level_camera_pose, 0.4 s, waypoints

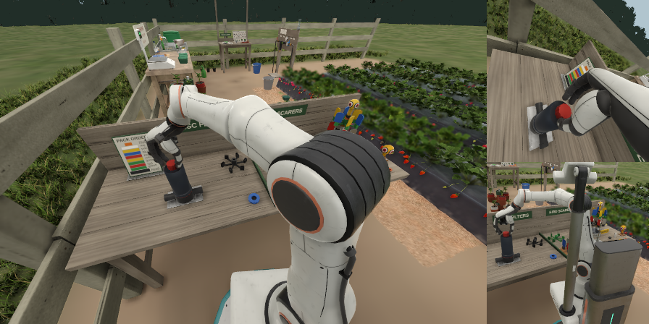R -294 439 478, -1 100 1, -93 -1 37, 49, tips 19 29 177, 34 99 178, 9 99 178, -14 57 94, -30 55 84. Base. Camera 671, 0 68 74, 100 0 0
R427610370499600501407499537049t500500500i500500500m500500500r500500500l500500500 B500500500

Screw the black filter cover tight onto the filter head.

R426610370499600500407499537033t505508499
